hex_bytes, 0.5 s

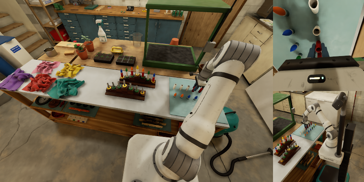R 494 660 549, 0 100 0, 19 0 98, 19. Base. Camera 707, 0 79 62, 100 0 0

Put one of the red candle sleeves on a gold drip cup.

8A37E759C800800800FFF800800800
